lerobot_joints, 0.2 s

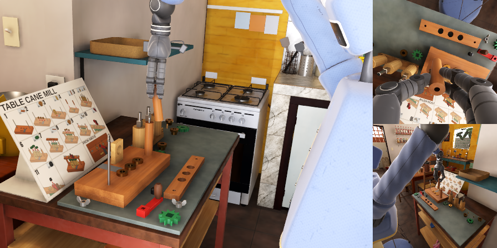R joints 142 15 -114 105 -69 44 60, 650 39 281, 3 -1 -100, -47 88 -2, 13, tips 0 -18 175, 15 17 177, -15 19 177. Torso joints 511. Base. Camera -29 1018 573, 47 -82 -32, -85 -52 6
{"j1.pos": 142.4, "j2.pos": 14.8, "j3.pos": -113.6, "j4.pos": 105.1, "j5.pos": -68.8, "j6.pos": 44.2, "j7.pos": 60.1, "grip.pos": 9, "thumb_x.pos": 0.0, "thumb_y.pos": -17.6, "thumb_z.pos": 175.2, "index_x.pos": 15.2, "index_y.pos": 17.4, "index_z.pos": 177.4, "middle_x.pos": -15.2, "middle_y.pos": 19.1, "middle_z.pos": 177.4, "t1.pos": 510.9, "forward.pos": 0.0, "left.pos": 0.0, "turn_left.pos": 0.0}

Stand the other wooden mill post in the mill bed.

{"j1.pos": 142.0, "j2.pos": 10.1, "j3.pos": -111.5, "j4.pos": 101.0, "j5.pos": -69.2, "j6.pos": 46.4, "j7.pos": 62.2, "grip.pos": 0, "thumb_x.pos": 0.0, "thumb_y.pos": 3.5, "thumb_z.pos": 165.2, "index_x.pos": 15.2, "index_y.pos": 0.4, "index_z.pos": 170.7, "middle_x.pos": -15.2, "middle_y.pos": -0.8, "middle_z.pos": 169.4, "t1.pos": 510.1, "forward.pos": 0.0, "left.pos": 0.0, "turn_left.pos": 0.0}
